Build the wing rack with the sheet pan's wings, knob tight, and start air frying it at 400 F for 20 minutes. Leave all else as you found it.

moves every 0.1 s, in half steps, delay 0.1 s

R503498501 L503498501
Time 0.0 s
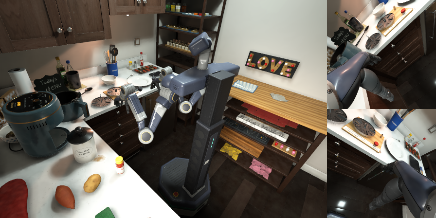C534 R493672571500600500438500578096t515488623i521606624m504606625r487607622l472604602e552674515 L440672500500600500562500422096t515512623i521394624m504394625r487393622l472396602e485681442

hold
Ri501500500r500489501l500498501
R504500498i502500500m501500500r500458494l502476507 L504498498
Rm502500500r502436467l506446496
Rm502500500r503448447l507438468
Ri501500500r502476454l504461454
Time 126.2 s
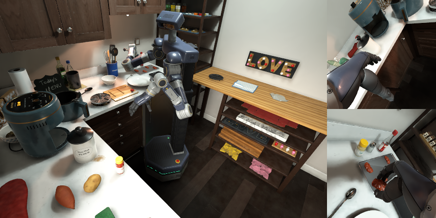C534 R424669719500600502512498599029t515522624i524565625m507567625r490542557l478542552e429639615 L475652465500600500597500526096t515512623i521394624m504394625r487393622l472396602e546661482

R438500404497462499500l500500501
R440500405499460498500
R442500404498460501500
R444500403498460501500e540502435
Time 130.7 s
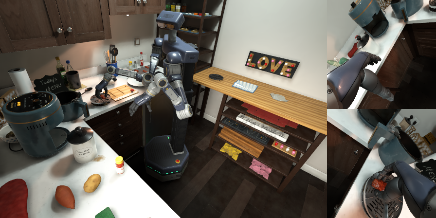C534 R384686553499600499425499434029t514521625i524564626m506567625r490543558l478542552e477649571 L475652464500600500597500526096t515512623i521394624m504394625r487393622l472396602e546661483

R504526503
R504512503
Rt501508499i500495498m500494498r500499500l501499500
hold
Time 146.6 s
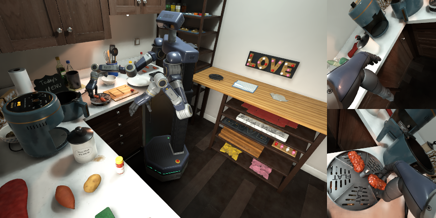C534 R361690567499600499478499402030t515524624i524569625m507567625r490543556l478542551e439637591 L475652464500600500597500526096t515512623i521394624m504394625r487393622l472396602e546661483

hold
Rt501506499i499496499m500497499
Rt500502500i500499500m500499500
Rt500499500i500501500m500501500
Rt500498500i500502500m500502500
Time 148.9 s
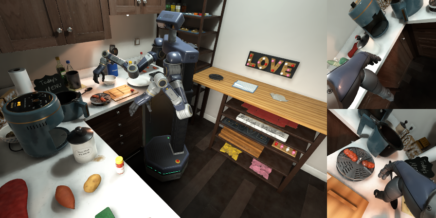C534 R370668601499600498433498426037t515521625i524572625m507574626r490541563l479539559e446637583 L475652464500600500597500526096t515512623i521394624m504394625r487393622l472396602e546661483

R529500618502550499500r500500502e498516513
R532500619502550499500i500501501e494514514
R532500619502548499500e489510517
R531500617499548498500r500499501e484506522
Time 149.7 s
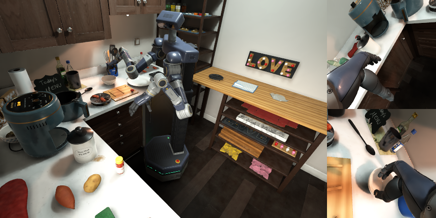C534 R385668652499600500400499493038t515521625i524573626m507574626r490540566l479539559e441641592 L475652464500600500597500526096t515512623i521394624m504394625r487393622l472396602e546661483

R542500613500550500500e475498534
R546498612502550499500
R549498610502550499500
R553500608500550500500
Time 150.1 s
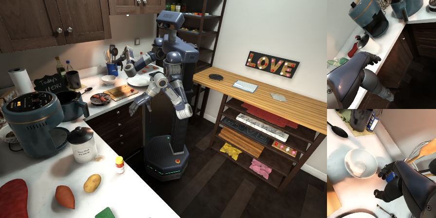C534 R395668677499600500405499532038t515521625i524573626m507574626r490540566l479539559e435641601 L475652464500600500597500526096t515512623i521394624m504394625r487393622l472396602e546661483

R554500607500550500500e474492545
R558500605502550499500e477490546
R561500601502550499500e479492550
R564500600500550500500e481494553
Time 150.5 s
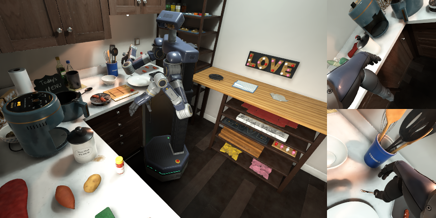C534 R408668700500600500425499566038t515521625i524573626m507574626r490540566l479539559e430639612 L475652465500600500597500526096t515512623i521394624m504394625r487393622l472396602e546661483

R568500598500550500500e483494557
R569498597502552499500e485492558
R573500595502552499500e487492561
R574500592501550502500e491492564
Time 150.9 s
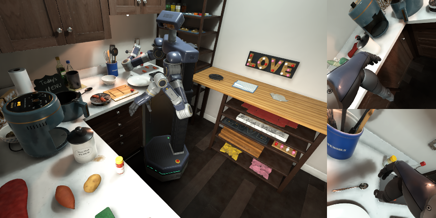C534 R424668721500600500456500590038t515521625i524573626m507574626r490540566l479539559e426637626 L475652465500600500597500526096t515512623i521394624m504394625r487393622l472396602e546661483

R577498590500550500500e494490569
R580498591502550499500e497488572
R581500588502550499500
R580498587502550499500
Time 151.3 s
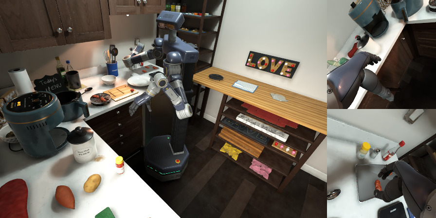C534 R441668741500600500494500600038t515521625i524573626m507574626r490540566l479539559e426634643 L475652465500600500597500526096t515512623i521394624m504394625r487393622l472396602e546661483

R583498587502552499500
R583500585500552500500
R583500585500550500500e527484585
R583500585502550499500e534482586
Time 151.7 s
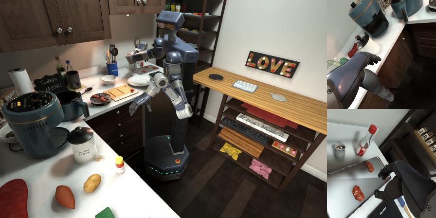C534 R460668760501600500533500594038t515521625i524573626m507574626r490540566l479539559e431631662 L475652465500600500597500526096t515512623i521394624m504394625r487393622l472396602e546661483

R583500583503550501500
R580504578503552501500
R573514570502548499500
R552542552500532500500
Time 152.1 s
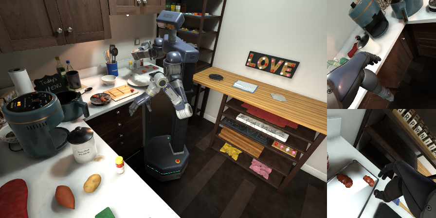C534 R477670777501600500566499575038t515521625i524573626m507574626r490540566l479539559e443629681 L475652465500600500597500526096t515512623i521394624m504394625r487393622l472396602e546661483

R532566531501516502500
R516562512
R503542501
R499520498
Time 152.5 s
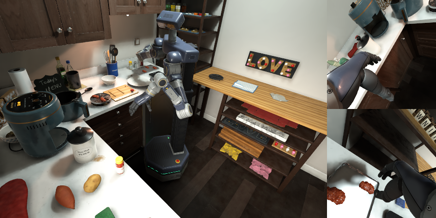C534 R482682782501600500571499570038t515521625i524573626m507574626r490540566l479539559e450634685 L475652465500600500597500526096t515512623i521394624m504394625r487393622l472396602e545661483

hold
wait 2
R502500499
hold
R503500496
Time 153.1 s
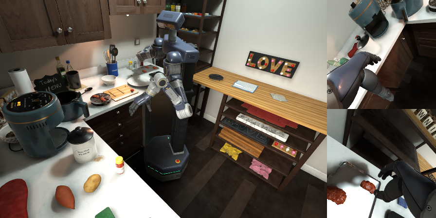C534 R481683782501600500571499570038t515521625i524573626m507574626r490540566l479539559e450635685 L475652465500600500597500526096t515512623i521394624m504394625r487393622l472396602e545661483

Re494494497
R501500497
hold
hold
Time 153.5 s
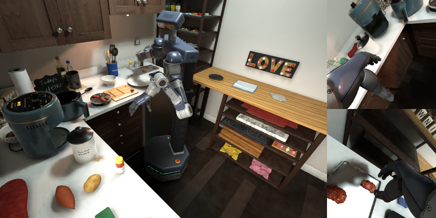C534 R481684781501600501571499571038t515521625i524573626m507574626r490540566l479539559e449634684 L475652465500600500597500526096t515512623i521394624m504394625r487393622l472396602e545661483

R499510503t500496500i500503500m499503500
R495524507500502500500t500495500i500504500m499504500
R490540510t500496500
R488552511500502500500
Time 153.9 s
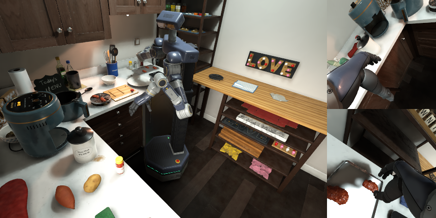C534 R480689783501600500571499570045t515517625i524577626m506577626r490540566l479539559e451636685 L475652465500600500597500526096t515512623i521394624m504394625r487393622l472396602e545661483

R495552507
R499546503
R502532499
R504520498
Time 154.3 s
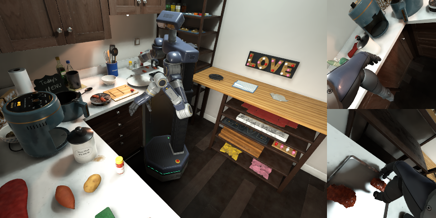C534 R479699784501600500572499569046t515517625i524577626m506578626r490540566l479539559e455640686 L475652465500600500597500526096t515512623i521394624m504394625r487393622l472396602e545661483

R502508499
R502502499
hold
Ri500500499
Rt500505500i500494499m500495500
Rt500506500
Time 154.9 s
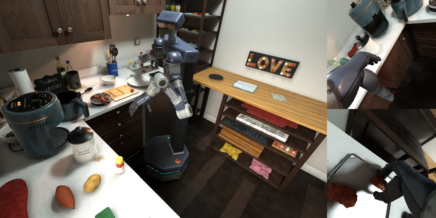C534 R479700784501600500572499569046t515517624i524577625m506577626r490540566l479539559e456640686 L475652465500600500597500526096t515512623i521394624m504394625r487393622l472396602e545661483

Rm500494500
Rt500505500i500496501m500494500
Rt500505500i500496501m500494500
Rt500505500i500495500m500494500
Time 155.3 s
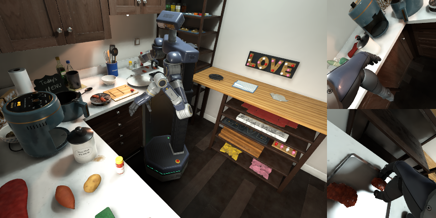C534 R478700783501600500572499570035t515520625i524571626m506570626r490540566l479539559e456640686 L475652465500600500597500526096t515512623i521394624m504394625r487393622l472396602e545661483

Rt500501500i500493500m500499500
Ri500493499
Rt500504499i500499499m500498499
Rt501509499i499498499m500495499r500500499l500501499
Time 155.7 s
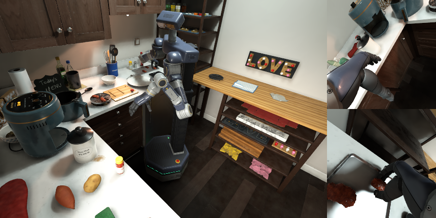C534 R479700784501600500572499569032t515520625i524565626m506569626r490540566l479539559e456640687 L475652465500600500597500526096t515512623i521394624m504394625r487393622l472396602e545661483

Rt501514498i499497499m500493498r500500497l501500497
Rt501513498m500495498
Ri500495499m500494498r500500497l501500497
Rr500500497l501500497
